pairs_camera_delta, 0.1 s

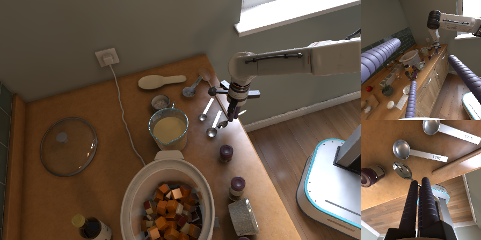R 196 -12 1032, -1 63 77, -59 -63 51, 12. L 710 194 300, -80 -41 44, 60 -63 49, 116. Camera 923, -9 -55 -83

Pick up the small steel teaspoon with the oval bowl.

R: position x=+26 y=+24 z=-1 rotation rx=-1.0 ry=-1.3 rz=-3.2 grip=-11 | L: position x=+0 y=+0 z=+0 rotation rx=+0.0 ry=-0.1 rz=+0.0
